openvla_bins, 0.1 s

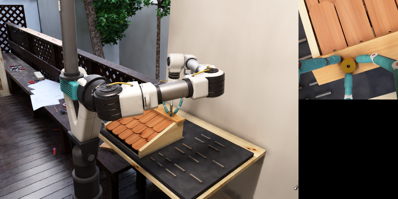R 123 72 1364, -3 92 39, 15 -38 91, 34, tips 0 -24 200, 20 12 200, -20 12 199. Base. Camera 764, 3 -92 -39

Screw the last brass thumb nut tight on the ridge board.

128 128 128 128 129 129 35 128 130 128 126 127 128 131 126 128 128 128 128
